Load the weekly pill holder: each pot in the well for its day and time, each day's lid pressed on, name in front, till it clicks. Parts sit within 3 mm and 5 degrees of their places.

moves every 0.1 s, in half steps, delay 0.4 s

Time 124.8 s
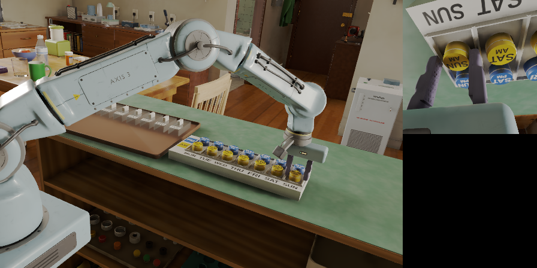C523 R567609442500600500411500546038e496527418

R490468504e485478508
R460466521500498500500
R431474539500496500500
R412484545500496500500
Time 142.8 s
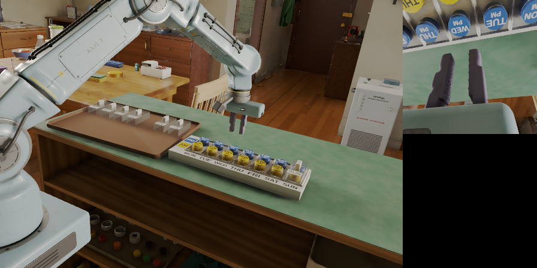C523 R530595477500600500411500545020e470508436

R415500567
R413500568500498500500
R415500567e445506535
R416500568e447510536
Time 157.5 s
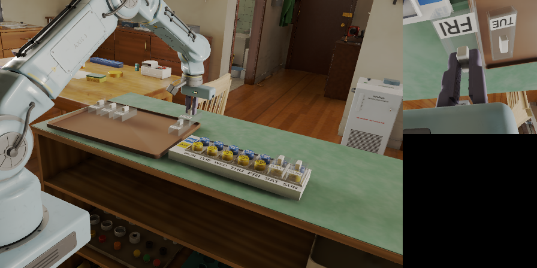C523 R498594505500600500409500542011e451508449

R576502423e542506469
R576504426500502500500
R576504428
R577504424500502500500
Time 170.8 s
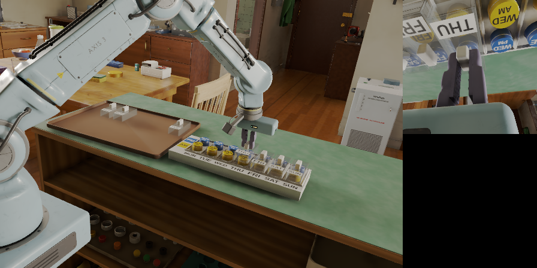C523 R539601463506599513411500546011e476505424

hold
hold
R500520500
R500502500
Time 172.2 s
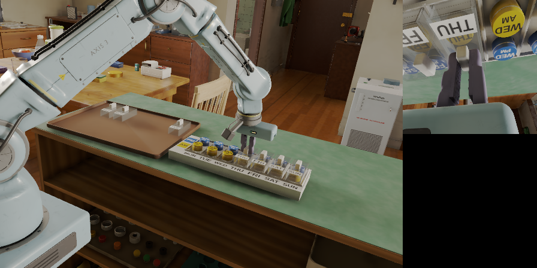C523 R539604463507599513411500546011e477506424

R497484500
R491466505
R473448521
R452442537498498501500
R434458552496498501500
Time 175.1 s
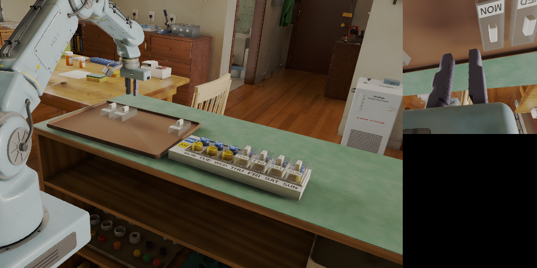C523 R440591537501600502409500541020e420513462

R482540513
R497522503
hold
hold
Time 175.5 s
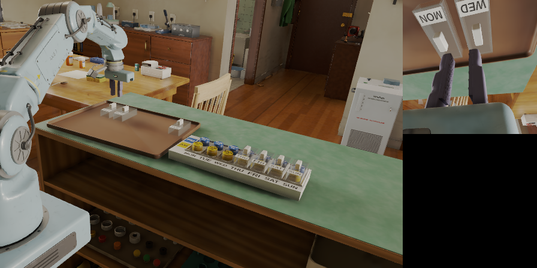C523 R423599550501600501409500540020e413530471

hold
hold
R498508501
R498520501
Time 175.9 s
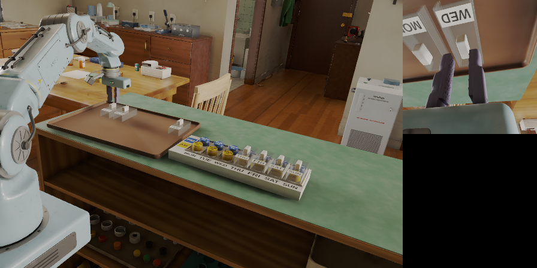C523 R421605552500600500408500540020e412534473

R500528500
R503526497500500500488
R503516497
R503506500
hold
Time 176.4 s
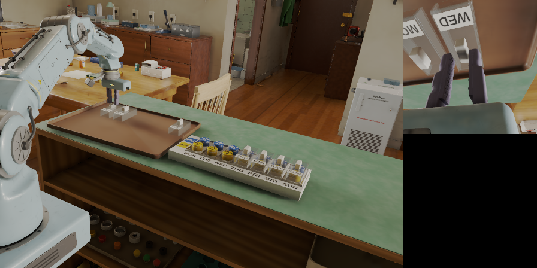C523 R421607552500600500408500540020e412535473

hold
R502486499500500500495
R505466496
R515440487
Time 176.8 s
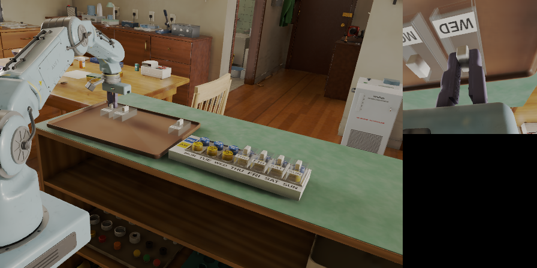C523 R421610551500600500408500540011e413537474

R533430474
R555442457498502501500
R572470442
R578490437500502500500
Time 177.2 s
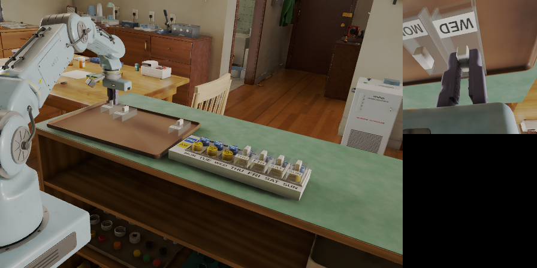C523 R422605551500600500408500540011e413534473

R580498433
R580500433
R582500433e533462468
R581500434500502500500
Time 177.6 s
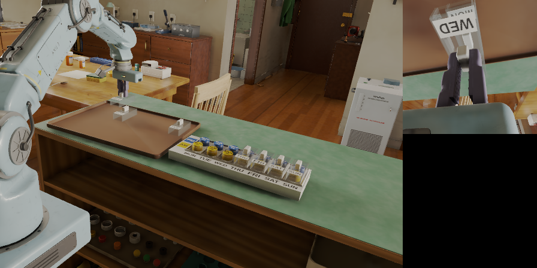C523 R435595541500600500409500541011e418520466

R579502436
R581500434
R579500436499502498500
R579502436
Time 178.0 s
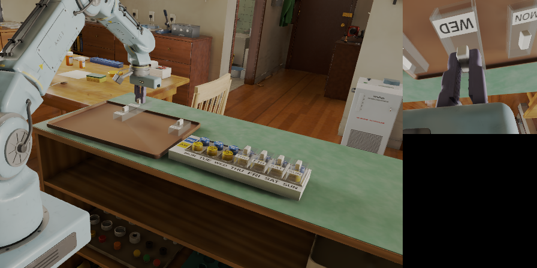C523 R453595526500600500409500542011e426509459

R581502434
R582500433500502500500
R579500436
R579500436
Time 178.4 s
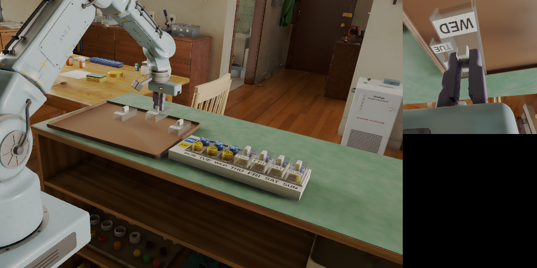C523 R471595512500600500410500543011e435504452

R578500434500502500500
R580502433
R581502434
R581502434
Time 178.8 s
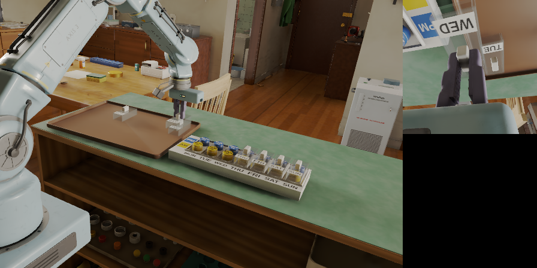C523 R490596498500600500410500544011e445501445

R579502436499502498500
R579500436
R575500440500502500500
R557500453
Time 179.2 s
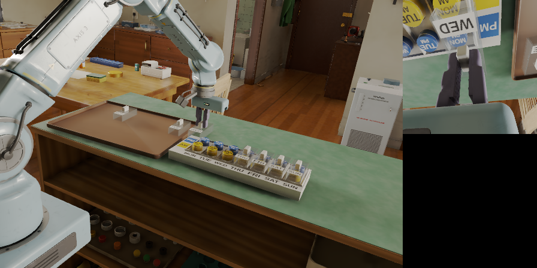C523 R508596483500600500410500544011e456500438

R536502471
R515500487
hold
hold
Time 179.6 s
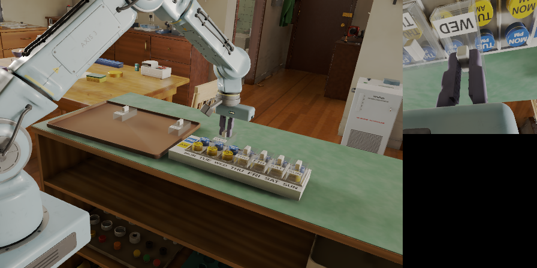C523 R523596471500600500411500546011e466502432

hold
R498520501
R500538503
R500536503
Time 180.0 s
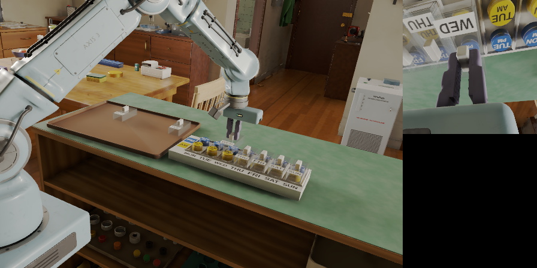C523 R528596468500600500411500546011e469503430

R500526500
R500532500
R500542500e508520515
R498542501
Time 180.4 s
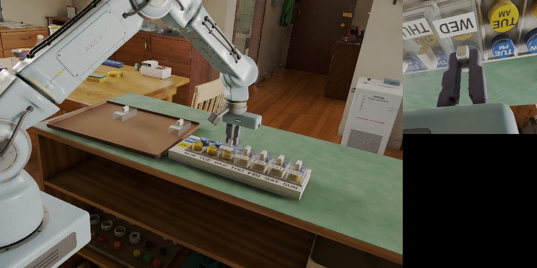C523 R528601468500600500411500546011e470505431

hold
hold
R498520501
R498502501
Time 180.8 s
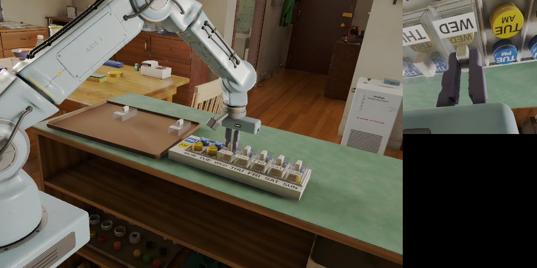C523 R528604468501600501411501546011e471507433

R498498501
hold
R500496500
hold
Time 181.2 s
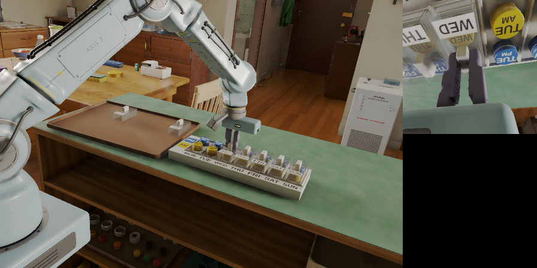C523 R528604468501600501411501546011e471506433

R498496501498500501510
R498496501498500501509
hold
hold
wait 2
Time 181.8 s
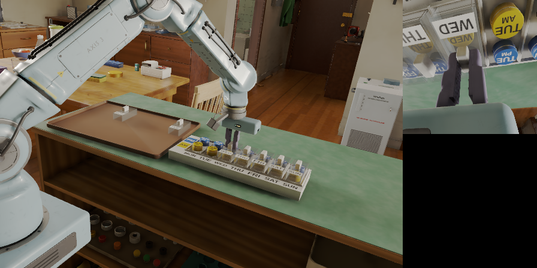C523 R528604468500600500411500546012e471506432

R499484498
R494464505
R478448527500498500500
R463446551
R448462572500498500500
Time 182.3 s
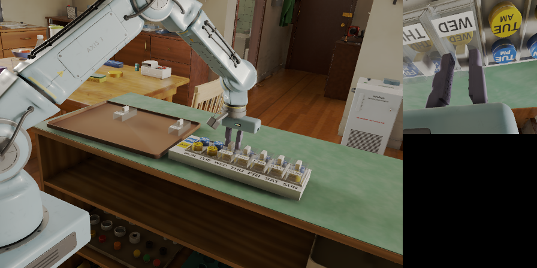C523 R528603468500600500411500546020e471506433

R441482584500498500500
R437496592500498500500
R434500592500496500500
R436502588
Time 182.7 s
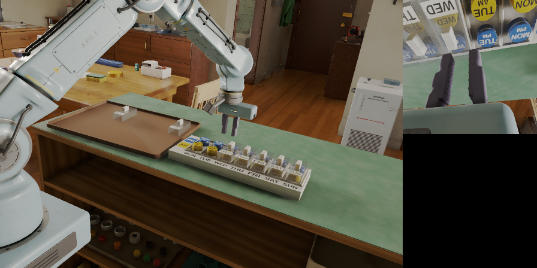C523 R523593474500600500411500545020e465502433

R436506591500498500500
R436512591500498500500
R438520587501498502500
R441536581501496502500
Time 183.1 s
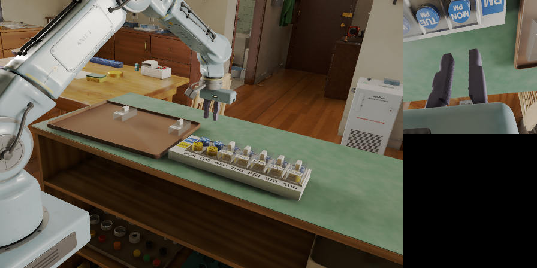C523 R509591493500600500410500543020e457504442

R453550568
R469550546
R486540520
R497524505
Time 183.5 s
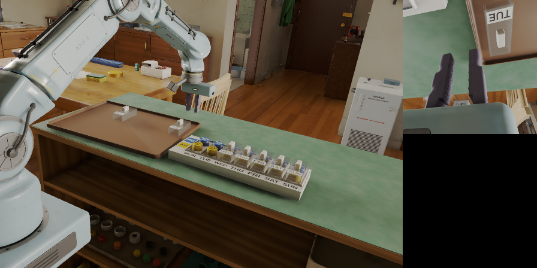C523 R494593512500600500409500542020e450511452

R498508501
R499500498500498500500
hold
hold
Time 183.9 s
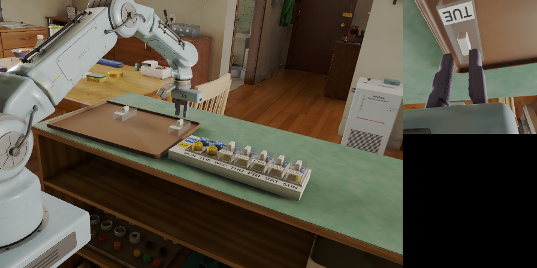C523 R487603522500600500409500541020e448520459

R500510500
R500522500
R503528500
R504526499500498500488
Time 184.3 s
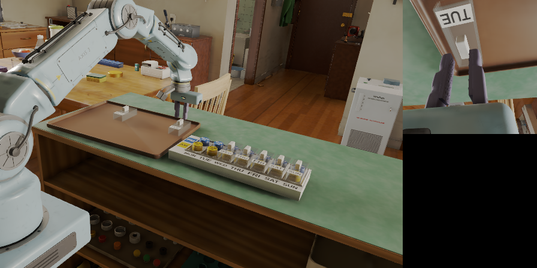C523 R487604522500600500408500540020e448520459

R504516499
R504506499
R502502499
hold
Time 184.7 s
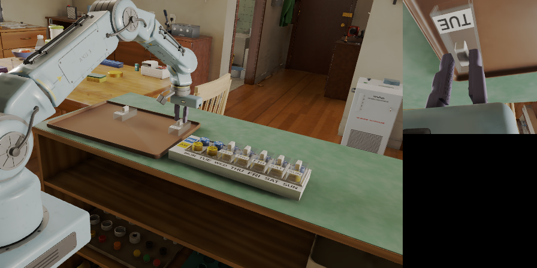C523 R487608522500600500408500540020e449522460

R500502500500500500495
hold
hold
hold
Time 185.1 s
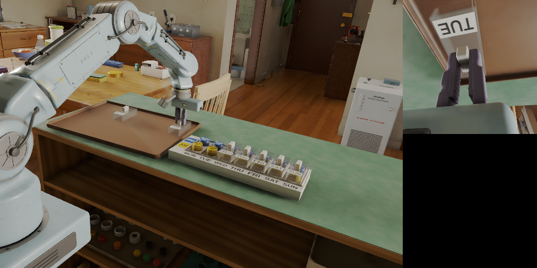C523 R488610522500600500408500539011e449523460

R500486497
R503468492500502500500
R517450471
R532444448500504500500
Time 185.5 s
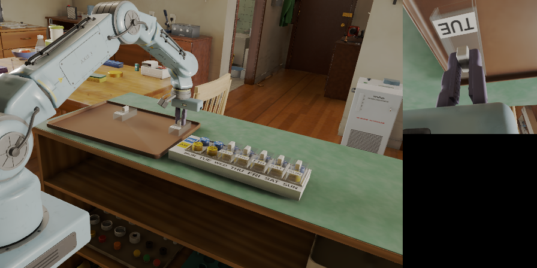C523 R488610522500600500408500539011e449523460

R542454426
R547470417500502500500
R550484414500504500500
R550490414e518466460
